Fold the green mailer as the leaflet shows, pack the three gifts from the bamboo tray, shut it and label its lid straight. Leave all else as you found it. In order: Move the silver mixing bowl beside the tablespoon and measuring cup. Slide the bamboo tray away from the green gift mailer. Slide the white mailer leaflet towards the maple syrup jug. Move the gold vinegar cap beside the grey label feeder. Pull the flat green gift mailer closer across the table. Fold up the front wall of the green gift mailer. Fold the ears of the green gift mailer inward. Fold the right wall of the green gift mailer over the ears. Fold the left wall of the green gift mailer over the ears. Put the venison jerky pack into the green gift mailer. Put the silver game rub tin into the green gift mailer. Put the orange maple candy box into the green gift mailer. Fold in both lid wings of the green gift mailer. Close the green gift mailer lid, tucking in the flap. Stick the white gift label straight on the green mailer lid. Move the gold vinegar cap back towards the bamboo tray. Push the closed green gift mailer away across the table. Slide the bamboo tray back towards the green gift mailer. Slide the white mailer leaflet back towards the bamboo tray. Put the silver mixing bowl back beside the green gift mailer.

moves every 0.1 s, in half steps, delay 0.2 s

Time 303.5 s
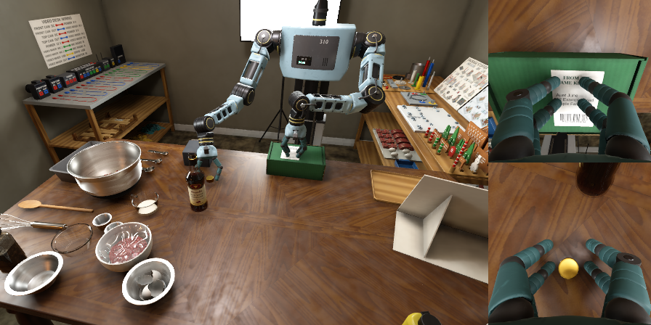C535 R462667464508584446401500485044t518470631i519530631m481530631r481470631e498613559 L550650485499600497402500520024t519520631i519480631m481480631r481520631e625600505

Lm500499500
hold
hold
Rt500511500i500489500m500490500r500510500 L504492502t500513500i500488500m500487500r500513500
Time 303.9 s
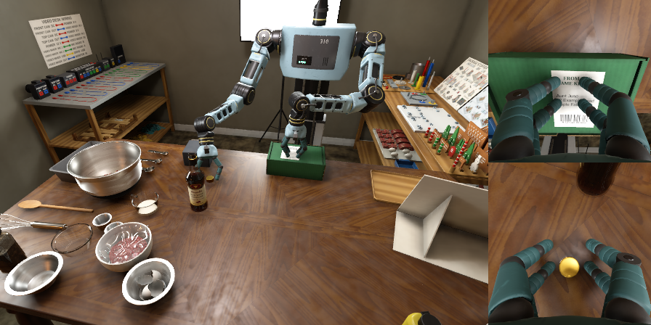C535 R463667465508584446401500485044t518470631i519530631m481530631r481470631e498613559 L550650485499600496402500520024t519520631i519480631m481480631r481520631e625600505

Rt500512500i500488500m500488500r500511500 L511470507497502500500t500528500i500473500m500471500r500528500
Rt500511500i500489500m500489500r500511500 L531460521493510504500t500543497i500455497m500454497r500545497
Rt500504499i500494498m500495499r500505499 L552458540485518507500t500532498i500465498m500466498r500534498e570502490
Rt500504498i500492497m500491497r500509497 L573472556481526508500t500515499i500482499m500483499r500517499
Rt500505497i500490495m500487495r500513495 L584484563478530508500t500501501i500497500m500497500
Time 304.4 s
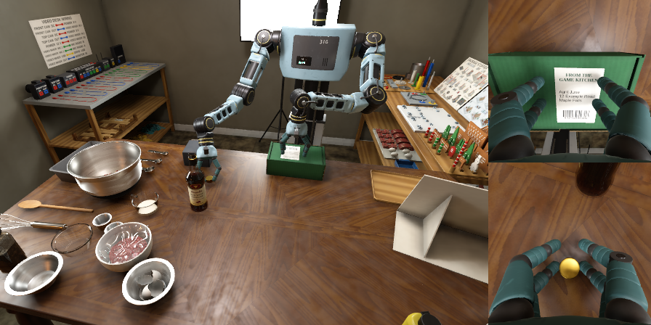C535 R462668464508584447401500485021t518482631i519519631m481521631r481478631e498613559 L552647486498600494403499522087t519553631i519450631m481449631r481550631e627600505

Ri500491497r500513496 L590494563476532509500i500502501m500502501r500499501
Ri500495498 L591498565476532509500t500498501
Rm500488496 L589498566478534511500
R501496502 L591498567479534510500
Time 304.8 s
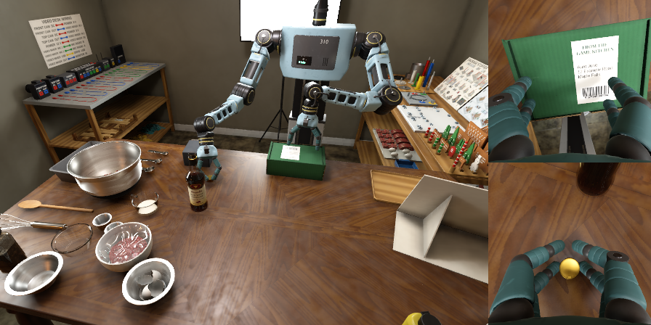C535 R463667465508584446401500485007t518486628i519510627m481521631r481479631e498613559 L564644494491598483407498537103t519560631i519440631m481440630r481560631e642601505

R503478503 L591498567478534511500e615482531
R503458503 L587498566478532508500e609474531
R505438506 L564498551484522506500
R508424509 L537498532
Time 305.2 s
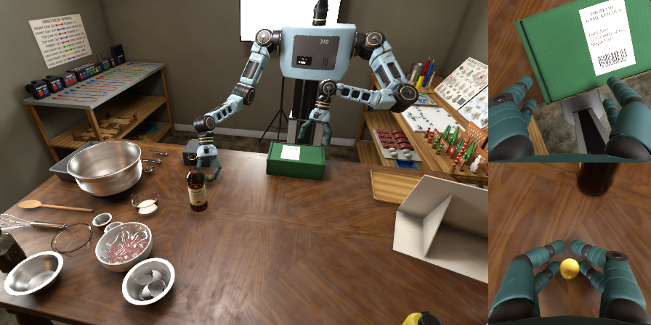C535 R462666464508584446401500485006t518487628i519509627m481521631r481479631e498613559 L577644503482595473415499553102t519559631i519441631m481441631r481559631e660601509

R514414517
R519406523 L505500506500502500500
R525400526
R527402529
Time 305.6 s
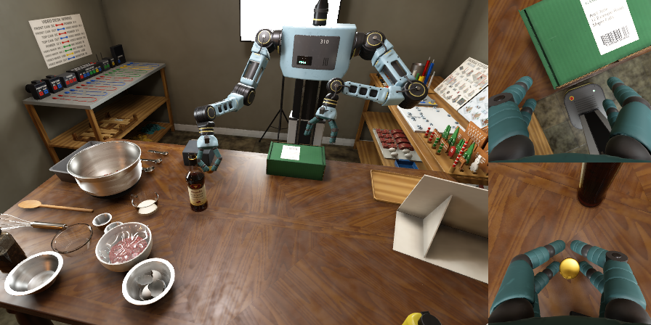C535 R464655466507584446401499485006t518487628i519509627m481521631r481479631e498614561 L583644508478593469419500559102t519559631i519441631m481441631r481559631e670598512

R522426523
hold
hold
hold
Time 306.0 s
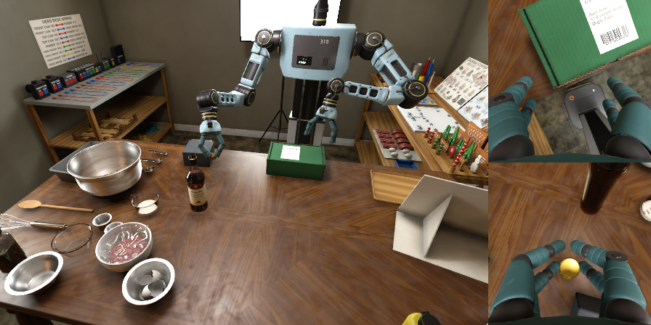C535 R467641470507584446401499485006t518487628i519509627m481521631r481479631e499616564 L583644508478593470420500559102t519559631i519441631m481441631r481559631e671598512

hold
hold
hold
hold
R500496503
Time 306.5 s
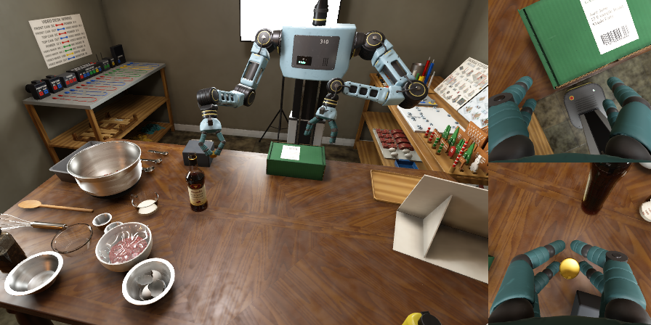C535 R468640470508584446401499485006t518487628i519509627m481521631r481479631e499616564 L583644508478593470420500559102t519559631i519441631m481441631r481559631e671598512

hold
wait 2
L500528500498500501500
L499556498497500503500
L497582497495500504500
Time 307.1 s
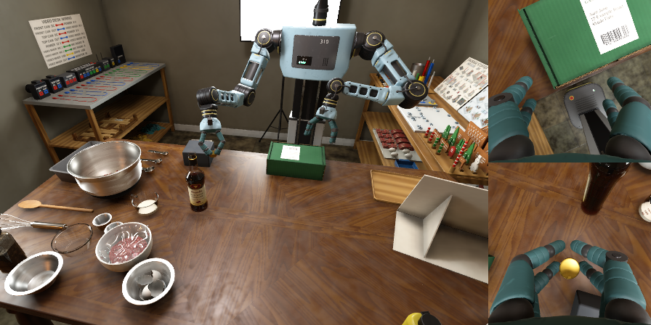C535 R467640470508584446401500485006t518487628i519509627m481521631r481479631e499616564 L583644508478593470420500559102t519559631i519441631m481441631r481559631e671598512

L492588494494500505500
L474576478488500507500e484524509
L452556459485500510500
L438534442483502511500
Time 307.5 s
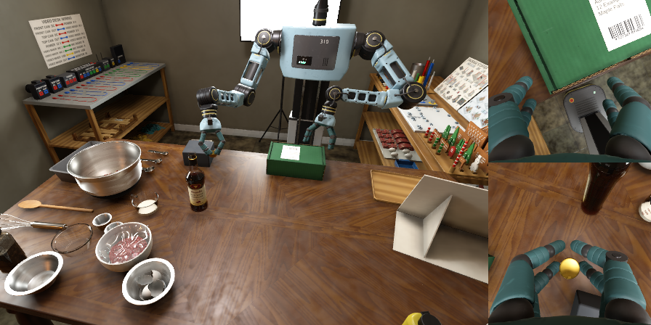C535 R467640470508584446401499485006t518487628i519509627m481521631r481479631e499616564 L583654507477592468419500559102t519559631i519441631m481441631r481559631e671601515

L435518432485502513500
L434508422485500513500t500499500
L432504416483500514500e453506482
L428502409482500515500e446504480
